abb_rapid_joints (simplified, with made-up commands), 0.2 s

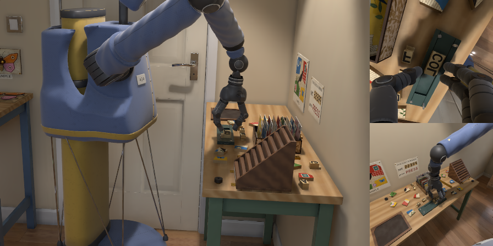R joints 126 25 -117 129 -61 23 -20, 541 -54 873, -9 0 -100, -85 -52 8, 43, tips 0 -32 176, 15 36 178, -15 30 178. Torso joints 511. Base. Camera 825 -1874 1414, -24 93 -28, 97 26 3
MoveAbsJ [125.7,25.3,-117.1,129.3,-61.0,23.3,-20.2], v10, fine, tool0;
g_MoveTo 42.6;
Set_thumb [0.0,-31.8,176.4];
Set_index [15.2,36.2,177.9];
Set_middle [-15.2,30.5,177.9];
Set_torso [510.7];
Set_base [0.0,0.0,0.0];

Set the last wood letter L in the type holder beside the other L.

MoveAbsJ [129.4,25.4,-115.5,127.7,-62.4,28.6,-19.3], v300, fine, tool0;
g_MoveTo 39.9;
Set_thumb [0.0,-31.6,176.4];
Set_index [15.2,31.7,177.8];
Set_middle [-15.2,29.7,177.9];
